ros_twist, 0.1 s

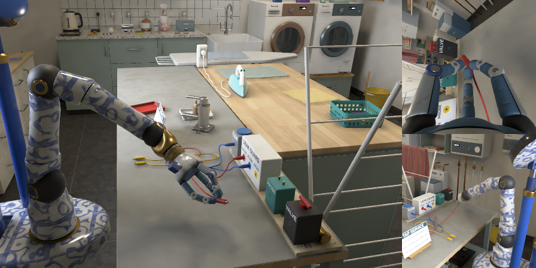R 554 -214 90, 61 -62 -49, -34 35 -87, 8, tips 0 -18 146, 10 3 147, -7 2 148. Base. Camera 390 -1007 634, 14 90 -41, 99 -15 2

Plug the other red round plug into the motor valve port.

twist: {linear: {x: 0.104, y: -0.122, z: -0.007}, angular: {x: 0.07, y: 0.10, z: 0.83}}
gripper: {position: 0.000}
thumb: {thumb_x: 0.000, thumb_y: 0.000, thumb_z: 0.000}
index: {index_x: 0.000, index_y: 0.000, index_z: 0.000}
middle: {middle_x: 0.000, middle_y: 0.000, middle_z: 0.000}
cmd_vel: {linear: {x: 0.000, y: 0.000}, angular: {z: 0.00}}
